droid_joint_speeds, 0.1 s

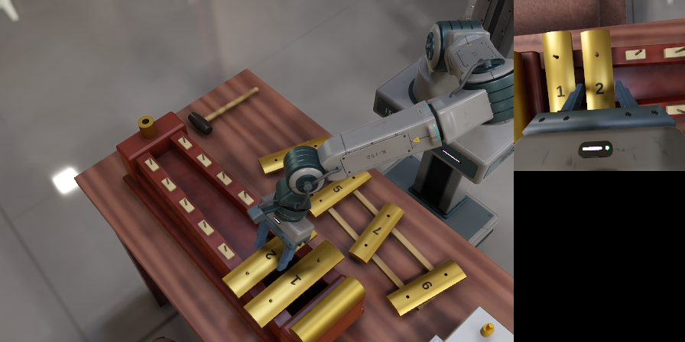R joints -48 59 -69 90 -108 -52 -38, 710 75 1001, 41 0 -91, 0 -100 0, 59. Torso joints 559. Camera 1001 479 1970, -34 -49 -81, -76 64 -7

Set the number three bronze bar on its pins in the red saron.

[-0.23, -0.35, -0.27, 0.26, -0.26, -0.13, -0.02, 0.46, 0.001]
